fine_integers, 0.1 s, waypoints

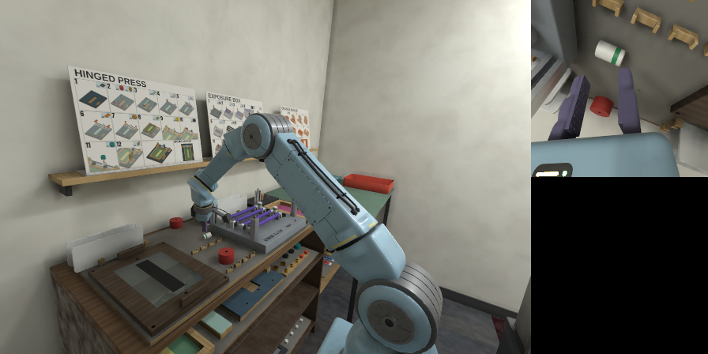R 688 -127 872, 22 -26 -94, -43 84 -33, 33. Base. Camera 61 429 1254, 54 -81 -21, -82 -57 6
68773,-12742,87246,-7031,28616,-4604,3286,0,0,0

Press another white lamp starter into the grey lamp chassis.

68984,-12490,86884,-10928,28547,-7434,2850,-22,47,0
